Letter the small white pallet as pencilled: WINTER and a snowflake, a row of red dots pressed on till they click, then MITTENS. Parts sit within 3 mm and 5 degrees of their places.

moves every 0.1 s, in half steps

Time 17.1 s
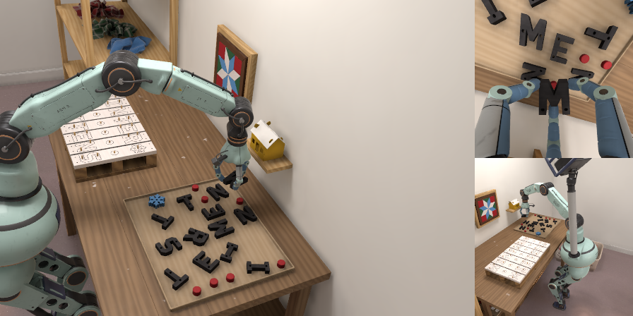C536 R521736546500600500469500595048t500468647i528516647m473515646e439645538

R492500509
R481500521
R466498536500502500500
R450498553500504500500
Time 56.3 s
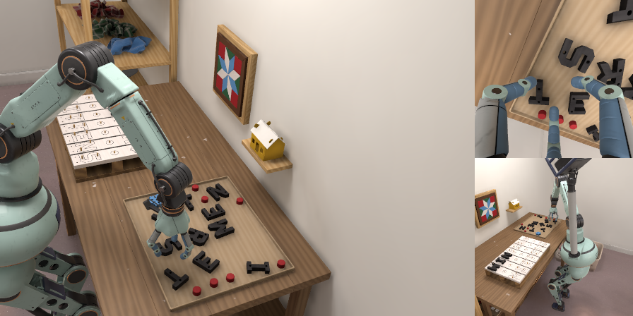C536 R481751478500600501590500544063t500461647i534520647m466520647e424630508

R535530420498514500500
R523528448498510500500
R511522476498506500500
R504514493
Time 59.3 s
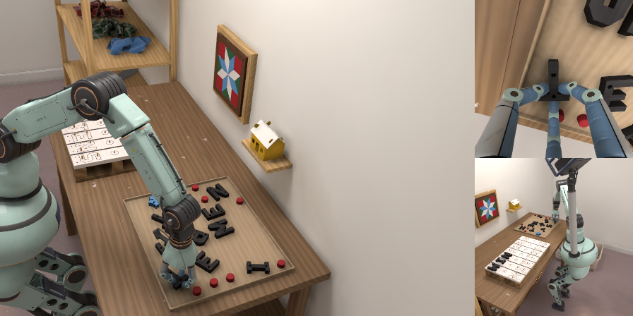C536 R487764465500600500593500537019t500483647i514508647m483510647e433642499

Rt500508498i496498498m508496497
Rt500511496i492496495m512493495
Rt500511496i489494494m514492494
Rt500509496
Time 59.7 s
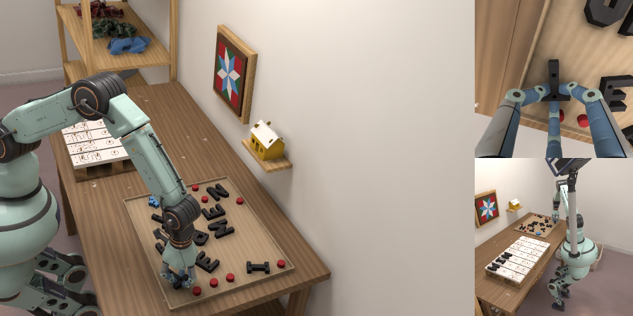C536 R487764465500600500593500537016t500486647i514508646m485510647e433642499

Rt500506497i493496496m509493495
Rm508493496
hold
hold
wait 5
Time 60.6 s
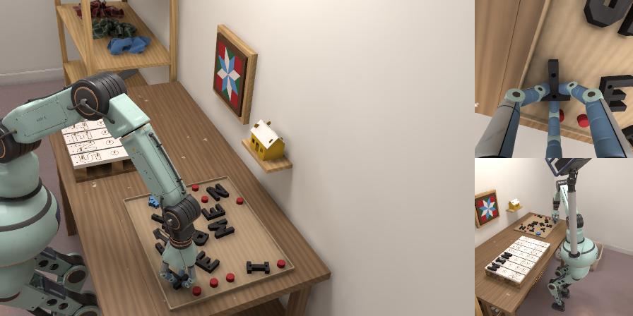C536 R487764465500600500593500537016t500486647i514508646m484510647e433642499

R500498500
R500488500
R500474502
R496458511500498500500
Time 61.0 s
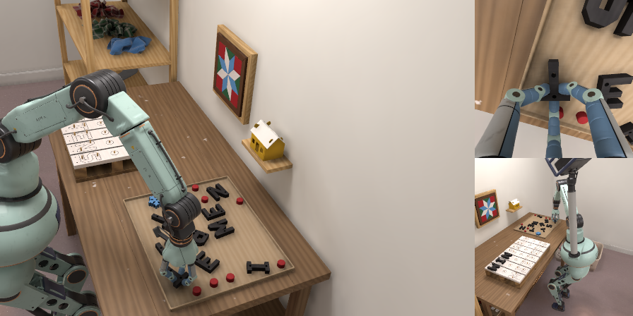C536 R487761465500600500593500537016t500486647i514508646m484510647e432640500

R490448529500494500500
R477452561500490500500
R465460589500488500500
R457470607500486502500
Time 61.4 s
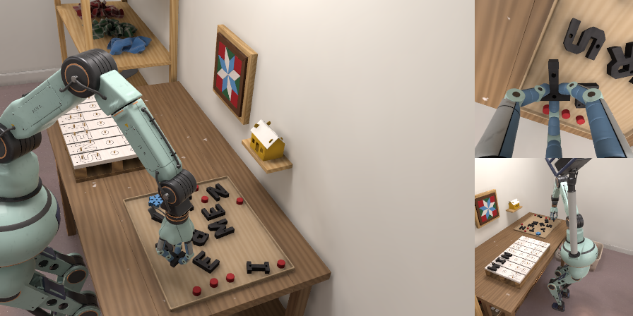C536 R482751478501600500590499543016t500486647i514508646m484510647e425630509

R455476615500482502500t500508497i491496496m510492495
R455480617502482500500i490496495m511491494
R452482619502480500500t500509496i489495495m512491493
R453482617502478502500
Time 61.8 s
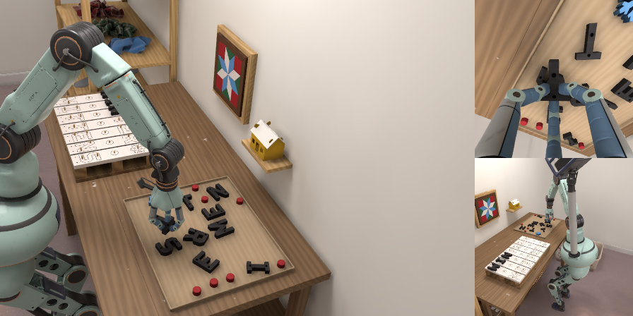C536 R472746504501600500583500555016t500486647i513508646m484509647e415620522

R452482619502478502500i490495495
R454482619502478500500
R454482619502476500500
R455482617502476502500
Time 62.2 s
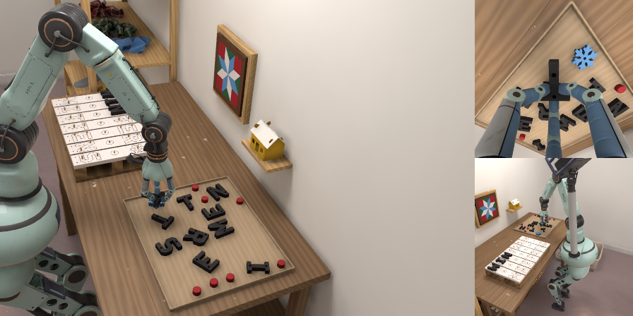C536 R462742530501600499573500569016t500486647i513508646m484509647e404614533

R454482619502476502500
R455482617502476500500
R455482617502476500500
R452484621502474502500
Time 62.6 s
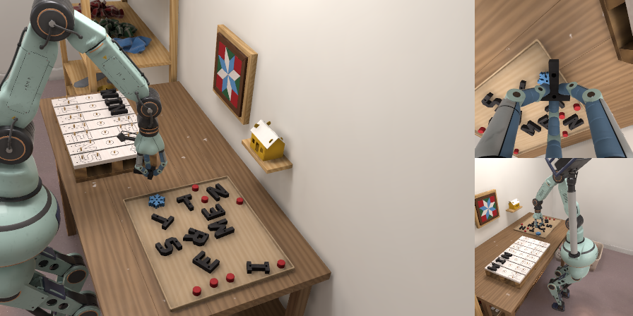C536 R452738556501600499559500581016t500486647i513508646m484509647e396610539

R454486619502474502500
R456488622502476500500
R454490619502476500500
R454494621502476502500
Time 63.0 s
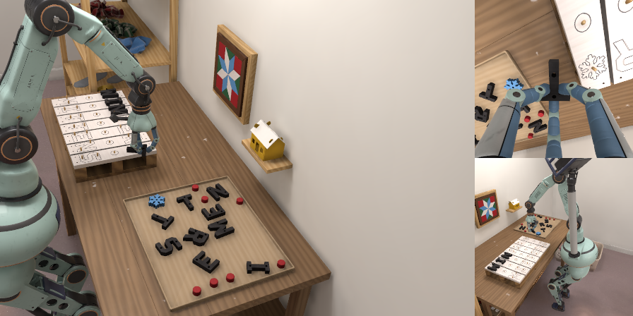C536 R442735582501600499542501591016t500486647i513508646m484509647e392610546

R456498623502476502500
R456500622502478500500
R454500619502480500500
R454502619502480502500
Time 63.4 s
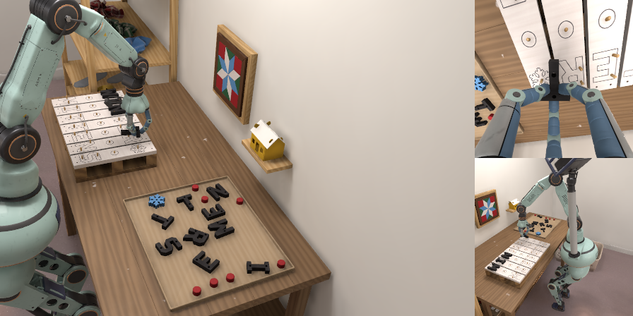C536 R431735609501600499526501597016t500486647i513508646m484509647e393614556

R456502623502480502500
R456504623502482500500
R454506619502482500500
R460514604502486500500
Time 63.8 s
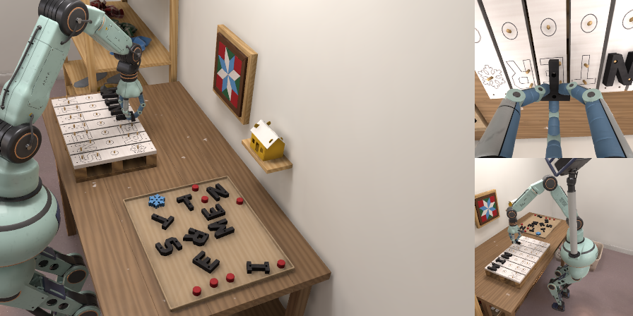C536 R421735635500600499512501599016t500486647i513508646m484509647e393621571

R468522583502490500500
R483526554502494500500
R493524525502496500500
R499514506t499508497i492495496m510492495
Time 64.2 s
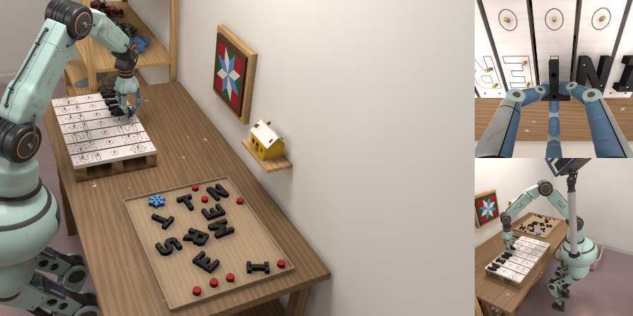C536 R417741648500600499506501600016t500486647i513508646m484509647e393627581

Rt499507497i494496497m508493496
hold
Ri494497497m509493495
R500502500
R500504500498502498500
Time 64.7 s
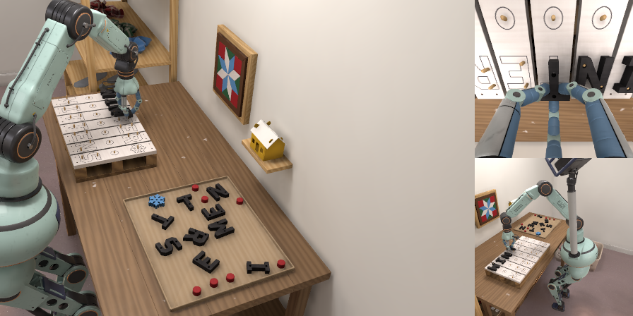C536 R417741648500600500506500600016t500485647i514508646m484509647e393628581

R498508500496502497500
R498508500496500497500
R500508500
R500510500
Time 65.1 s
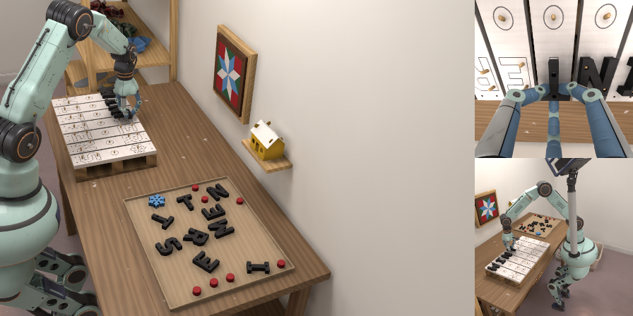C536 R416743648502600498507502600016t500485647i514508646m484509647e393629582

R500510500
R500508500
R500508500
R500510500
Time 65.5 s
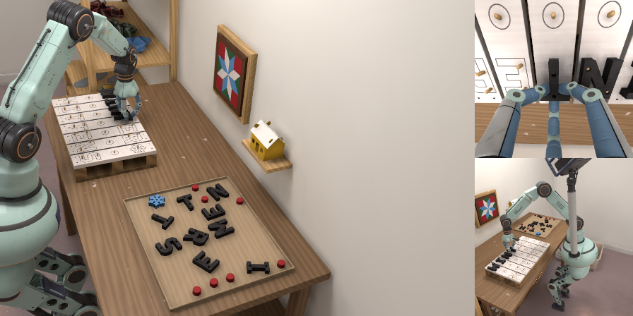C536 R416745648502600498507502600016t500485647i514508646m484509647e393629583

R500510500
hold
R500502500
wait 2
Rt500504499i497498499m505496498
Rt500499500i500499500m501500500
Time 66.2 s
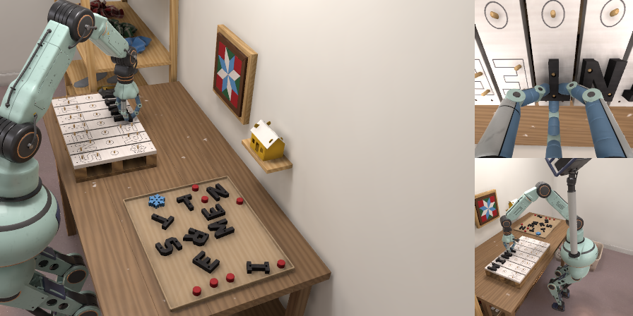C536 R416746648502600498507502600016t500485647i514508646m484509647e393630583

Rt500498500i502501500m498501500
Rt500496500i504502500m496502500
Rt500489499i509506499m491505499
Rt500481499i515509500m485508499
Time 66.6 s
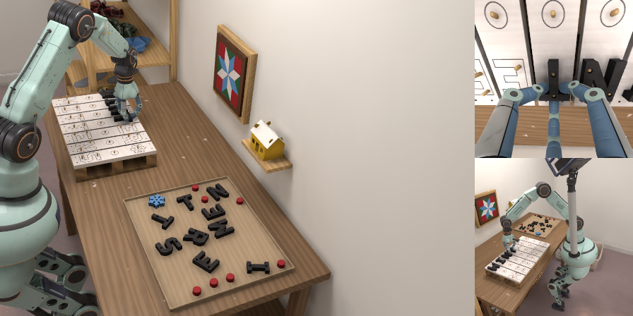C536 R416746648502600498507502600026t500480647i518510646m480512647e393630583

Rt500486499i511507500m490506499
Rt500493500m495503500
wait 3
Ri501501501
Ri501502501
Ri502502501
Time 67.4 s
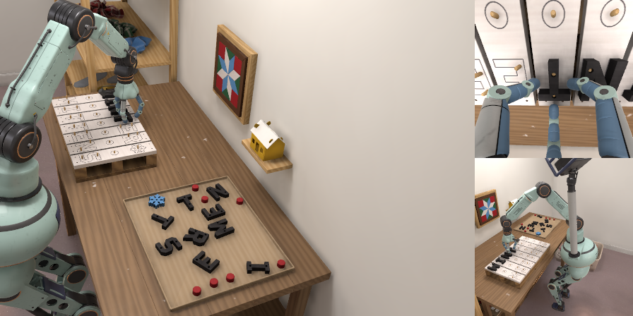C536 R416746648502600498507502600051t500466647i528516647m471517647e393630583

R500494500
R500482500
R503470496
R506456489i499500499
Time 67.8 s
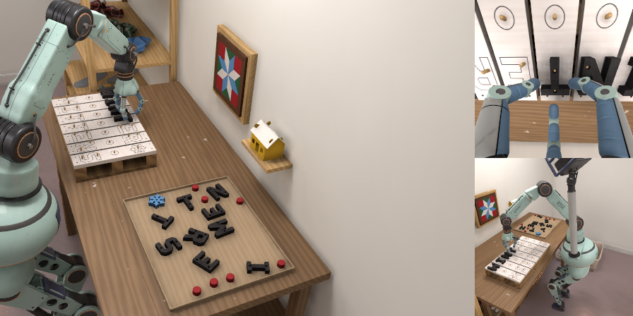C536 R417741647502600498507502600052t500466647i530518647m471517647e393628582

R517456467500498500500i499499499
R532466437500496500500
R545480413500494502500
R552490397500492502500
